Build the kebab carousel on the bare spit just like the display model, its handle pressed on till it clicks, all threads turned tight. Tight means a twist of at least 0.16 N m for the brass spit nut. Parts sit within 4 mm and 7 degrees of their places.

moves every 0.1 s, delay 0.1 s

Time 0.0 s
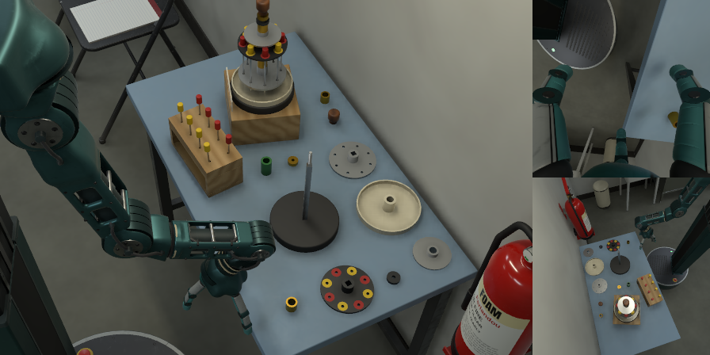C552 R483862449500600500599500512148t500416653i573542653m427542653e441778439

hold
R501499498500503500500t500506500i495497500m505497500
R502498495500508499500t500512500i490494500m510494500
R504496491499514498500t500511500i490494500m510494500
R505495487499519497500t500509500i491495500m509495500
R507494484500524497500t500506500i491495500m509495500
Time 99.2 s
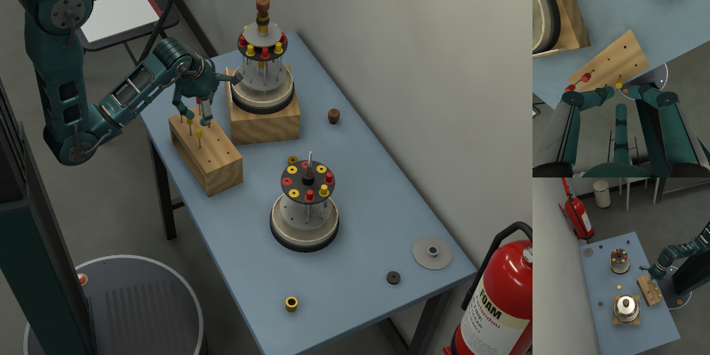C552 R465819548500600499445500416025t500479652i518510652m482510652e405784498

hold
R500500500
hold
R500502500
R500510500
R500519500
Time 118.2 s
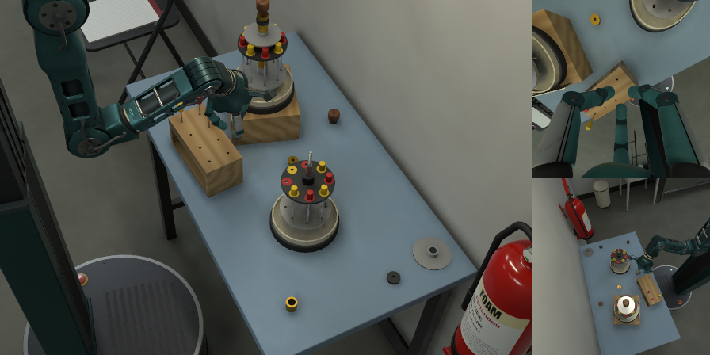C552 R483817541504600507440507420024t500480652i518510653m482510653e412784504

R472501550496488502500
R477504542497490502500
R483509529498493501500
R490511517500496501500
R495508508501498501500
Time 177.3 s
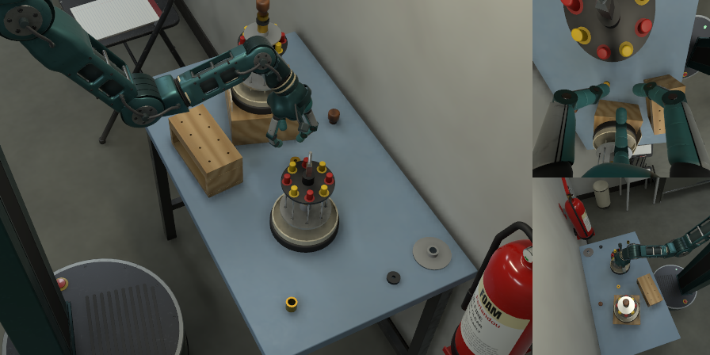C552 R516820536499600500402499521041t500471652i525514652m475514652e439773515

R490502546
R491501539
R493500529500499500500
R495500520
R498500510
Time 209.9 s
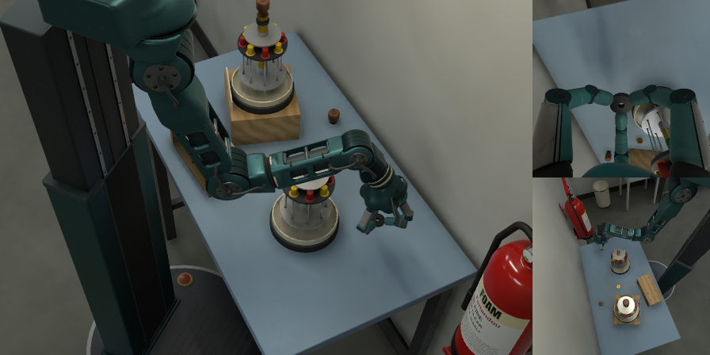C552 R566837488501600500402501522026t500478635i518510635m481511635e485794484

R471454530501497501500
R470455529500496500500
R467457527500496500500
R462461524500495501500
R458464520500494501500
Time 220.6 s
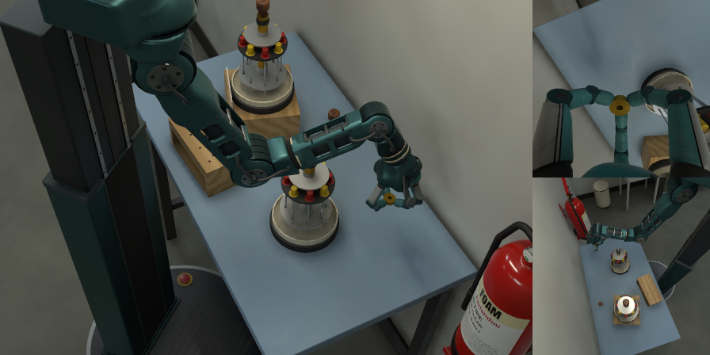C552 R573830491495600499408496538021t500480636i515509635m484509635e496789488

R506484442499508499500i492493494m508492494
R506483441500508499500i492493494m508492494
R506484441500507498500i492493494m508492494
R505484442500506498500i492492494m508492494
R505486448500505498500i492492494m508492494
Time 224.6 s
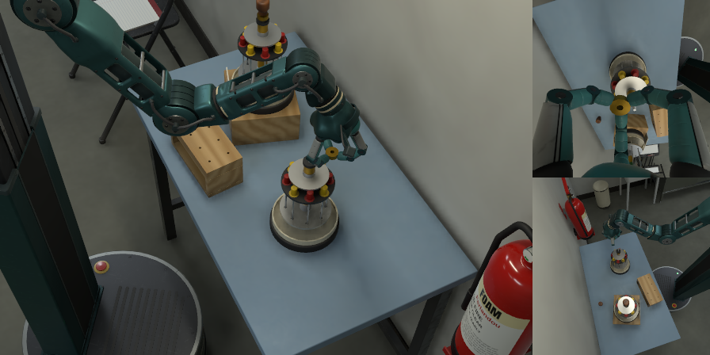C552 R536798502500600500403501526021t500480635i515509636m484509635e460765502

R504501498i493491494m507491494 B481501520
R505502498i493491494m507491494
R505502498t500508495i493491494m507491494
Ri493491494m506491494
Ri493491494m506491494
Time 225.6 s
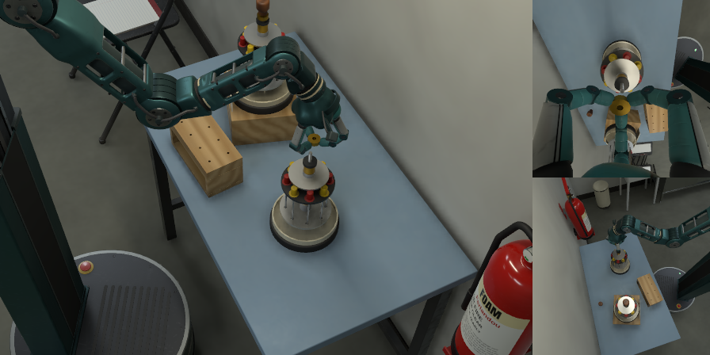C552 R529798508500600500402500521021t500480635i515509636m484509635e451765507

Ri494491494m506491495
Ri494491494m506491495 B500500500
R498501501i494491494m506490494
R497504501i494491494m506490494
R497507502t500508495i494491494m506490494
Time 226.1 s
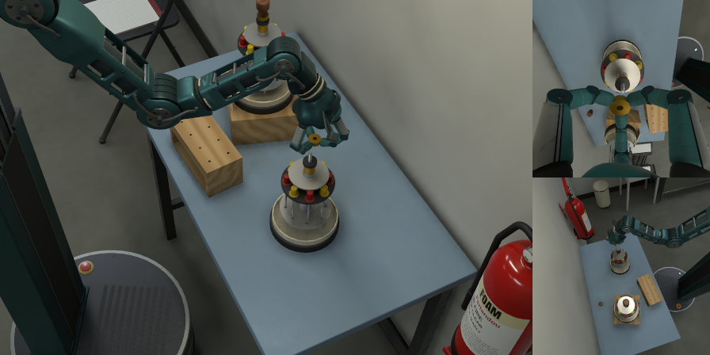C552 R529799508500600500402500521021t500480635i515509635m484509635e451765507

R497508502i494491494m506490494
R498508501i494491495m506490495
R498508501500500499500i494491495m506490495
R499507501i494491495m506490495
R499508500t500509495i494491494m506490494
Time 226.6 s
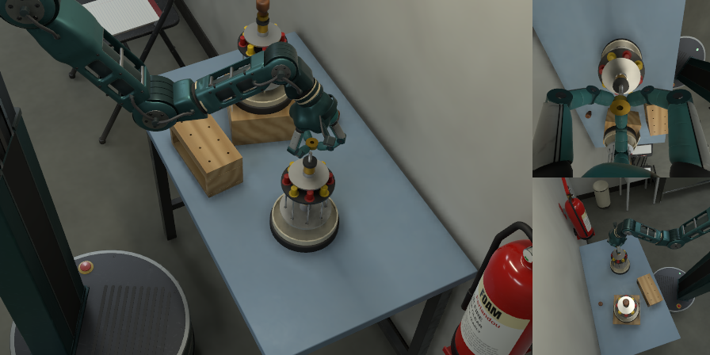C552 R528803509501600500402501521021t500480635i515509636m484509635e449767507

R500508499i494491494m506490494
R500508499i494491494m506490494
R500508500t500508495i494491494m506490494
R500508500i494491494m506490494
Ri494491494m506490494
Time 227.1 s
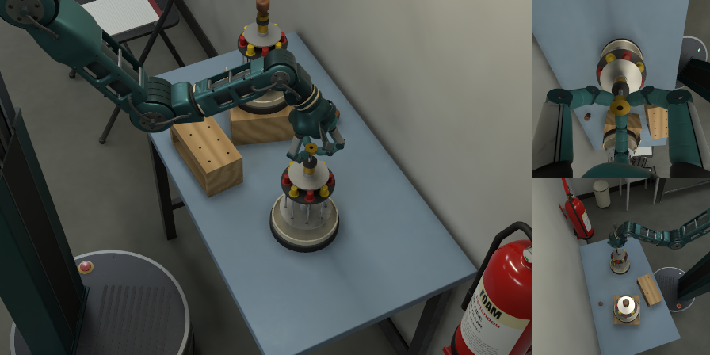C552 R528807509501600500402501521021t500480635i515509635m484509635e447768507

Ri494491495m506490495
R500500500i494491495m506490495
Ri494491495m506490495
Ri494491494m506490494
R500503500i494490494m506490494
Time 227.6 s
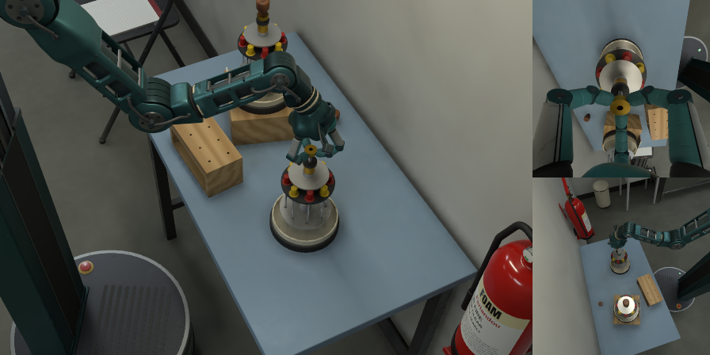C552 R528808509501600500402501521021t500480635i515509636m484509636e447768507

R500508500i494490494m506490494
R500511500i494490494m506490494
R500510500i494490494m506490494
R500508500499500500500i494490494m506490494
R500506500499502500500i494490494m506490494
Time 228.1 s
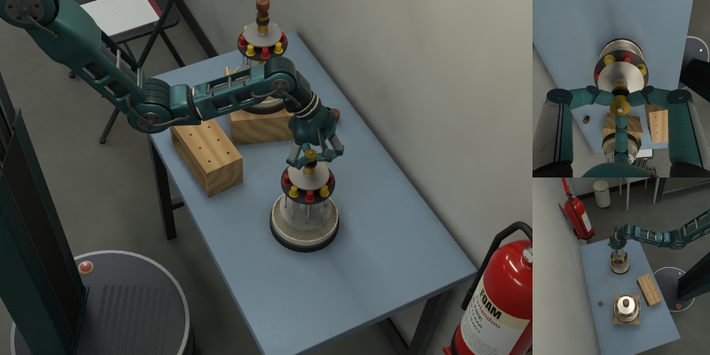C552 R528812509501600500402501521021t500480635i515509635m484509635e446768507

R500504501500518500500i494490494m506490494
R500502500501539500500i494490494m506490494
R500502501500553501500i495490495m506490495
R500502501500556501500i495490495m506490495
R500502500500556501500i495490495m506490495
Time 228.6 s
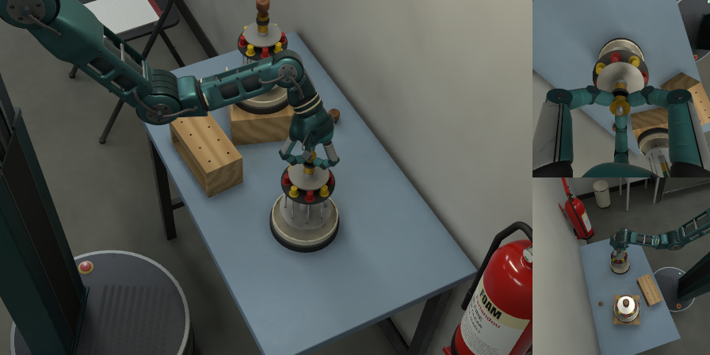C552 R528813509500600499429500571021t500480635i515509635m484509635e450766510

R500502500500556500500i495490495m506490495
R500502500499557501500i495490495m506490495
R500502500499556501500t500507496i495490495m506490495
R500501500500551501500i495490495m506490495
R500501500501544501500t500508496i495490495m506490495
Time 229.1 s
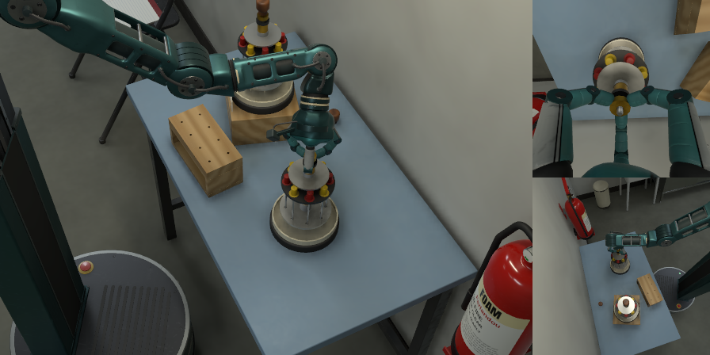C552 R528813510501600499522501598021t500480635i515509635m484509635e466752515

R500501500501538501500t500506497i495494496m506494496
R499500499500526501500t500502499i498497499m502497499
R499498499501512500500t500499500i500500501m500500501
R499498499i501500500m499500500
R499498499500498500500t500498499i501501499m499501499
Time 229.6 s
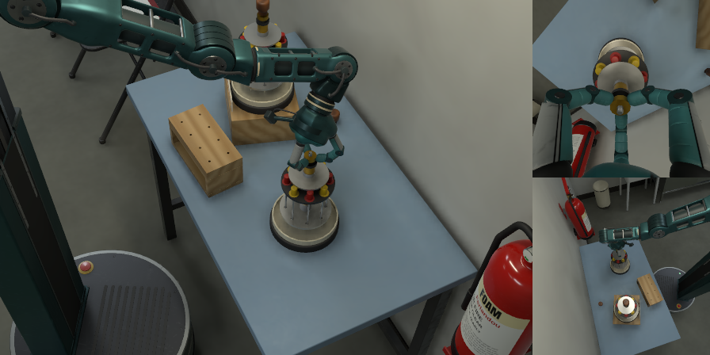C552 R529813510500600500564500577023t500479635i516509636m483510636e477738514

R499499499500482500500t500498499i502501499m498501499
R499500500501463500500t500497500i502501499
R499500500500451500500t500499500
R500499500500447500500
R500500500500446500500t500500501i502501501m498501501
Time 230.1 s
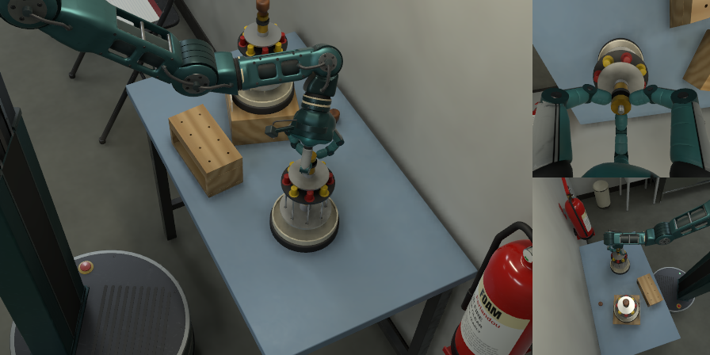C552 R528812509500600500515500599029t500476635i519511635m481511635e468749514

R499501500500445499500
R499501500500445499500i502501501m498501501
R499500499500446499500t500501501i500500501m500500501
R499500499500446500500t500505501i496498501m504498501
R499500500500446500500
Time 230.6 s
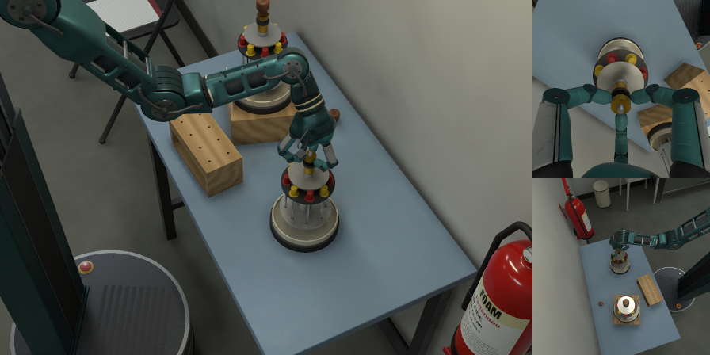C552 R528813509500600500425499567031t500476636i520512636m480512636e452764511

R501500500500461499500t500505500i496497500m504497500
R501500500500483499500t500501498i498499498m502499498
R499501500500512500500t500503496i494497495m506497495
R499501501500537500500t500505496i492496494m508496494
R500500501500550500500
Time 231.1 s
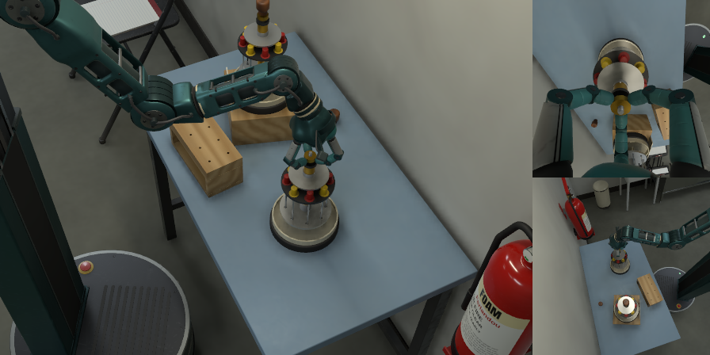C552 R528813509500600500409500542023t500480635i517510635m483510636e448768508

R500499501500554500500i493496495m508495495
R500499501499555500500t500506497i492495495m509495494
R500499501499555500500t500507496i491495494m510494493
R500499500500555501500
R501499500500555501500
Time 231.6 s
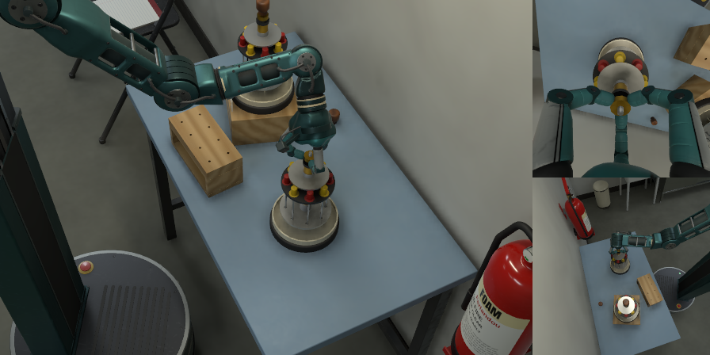C552 R528813509501600500483500599021t500480635i516509635m484509635e459759513

R501499500499554501500
R501499500499552501500t500506497i492495495m509494494
R500498500500540501500t500503499i496498498m505497498
R500498500500521501500t500500499i500500501m500500501
R500499500500494500500t500499500i501500500m499500500
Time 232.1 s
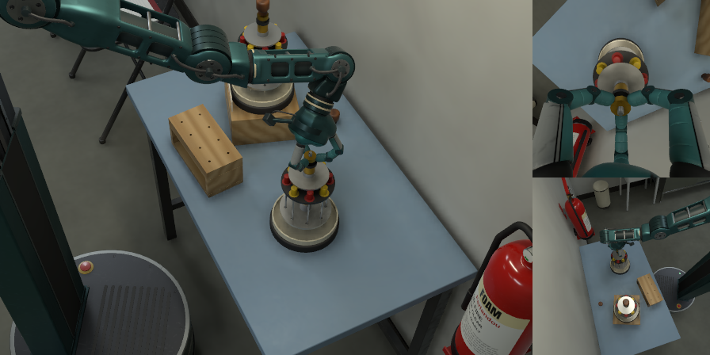C552 R528813509500600500562500579022t500480635i516509635m483510636e475740514

R500499500500468500500t500498499i501501499m499501499
R499499500500452500500t500498499i501501499m498501499
R499500500500447500500t500498499i502501499m498501499
R499501500500445500500m498501500
R499500500500445500500i502501500
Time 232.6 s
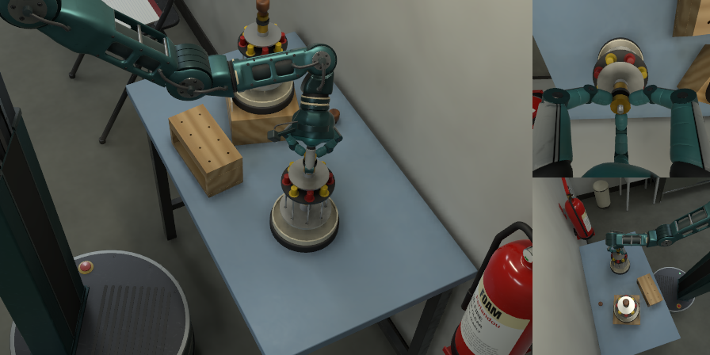C552 R528813510500600501490499599029t500477635i519511635m481511635e462756514

R499500499499445500500t500499501i502501501m499501501
R499500499500446499500
R499500499500445499500t500505502i497498502m503498501
R499500499500445500500t500505501i497498501
R500500499500457500500t500505501i496498501m504498501
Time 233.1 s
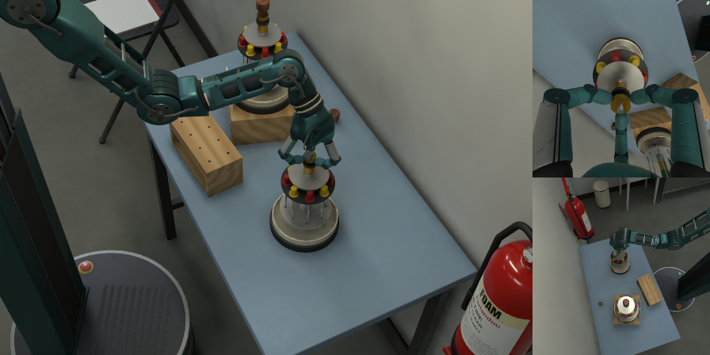C552 R528812509500600500416500554028t500478636i519511636m481511636e450766510

R500501500500479499500t500500499i499500499m501500499
R499501500500506500500t500503497i495497496m505497496
R499501500500532500500t500505496i491495493m509495493
R500501500500548500500t500505497i493496496m508496495
R500500500500554500500t500505497
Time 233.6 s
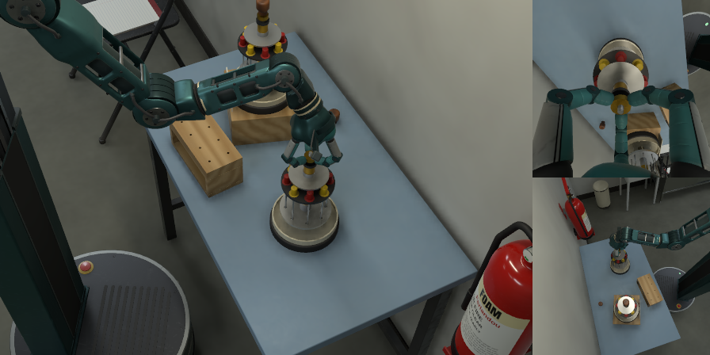C552 R528813509500600500416500555022t500480635i516509635m483510635e448767509

R500500500500555500500t500506497i493496496m508496495
R500500500500555500500i492495495m509495494
R500499500500554500500t500507496i491495494
R500500500500554501500
R500500500500553501500
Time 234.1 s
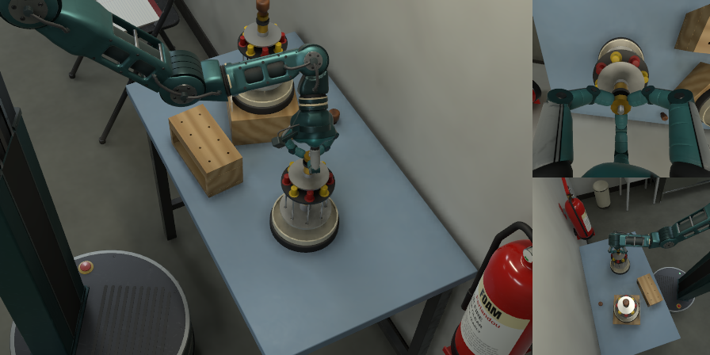C552 R528813509500600500499500600022t500480635i516509635m484509635e462756514

R499499500500552500500
R499499500500543500500t500504498i495497497m505497497
R499499500500525501500t500501500i499500500m501500500
Rt500499500i501500500m499500500
R499499500500501500500t500498500i501501500m499501500
